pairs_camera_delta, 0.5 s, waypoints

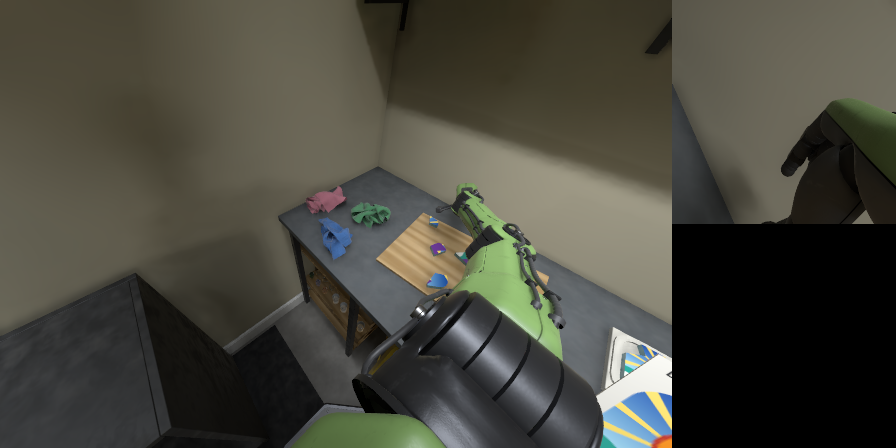R 506 -86 888, 48 36 80, 20 -93 30, 29, tips 15 17 124, 15 77 125, 6 44 74, -10 40 66. Base. Head -40 45. Camera 664, 0 -71 -71

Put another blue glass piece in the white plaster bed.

position x=-76 y=+12 z=-20 rotation rx=-13.0 ry=+10.0 rz=+32.5 grip=+1 thumb thumb_x=+0 thumb_y=+0 thumb_z=+0 index index_x=+0 index_y=+0 index_z=+0 middle middle_x=+0 middle_y=+0 middle_z=-1 ring ring_x=+0 ring_y=+0 ring_z=-1 | base forward=+0 left=+0 turn_left=+0.0 | head pan=+0.2 tilt=+0.0
